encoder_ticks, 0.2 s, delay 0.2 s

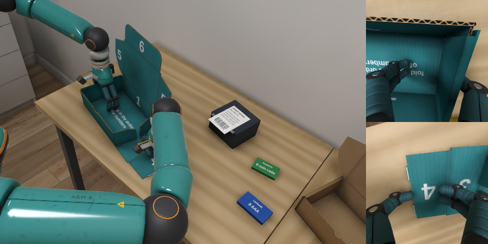R joints 85 59 -65 98 84 -79 -31, 516 -160 6, 1 14 -99, 5 99 14, 44, tips 0 -33 131, 12 28 130, -12 28 130. L joints 102 58 -85 96 -89 73 149, 519 152 18, 0 -3 -100, 3 100 -3, 72, tips 0 45 145, 12 -43 146, -12 -46 146. Torso joints 419. Base. Camera 168 -622 768, 48 51 -71, 78 -62 8
3015,2716,1307,3160,3009,1151,1700,44,0,-33,131,12,28,130,-12,28,130,3203,2702,1077,3144,1039,2884,3742,72,0,45,145,12,-43,146,-12,-46,146,419,0,0,2048

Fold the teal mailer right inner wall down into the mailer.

3026,2727,1333,3172,3037,1146,1702,29,0,-24,129,12,28,130,-12,28,130,3202,2685,1064,3136,1022,2888,3757,78,0,45,146,12,-55,147,-12,-48,147,418,0,0,2048
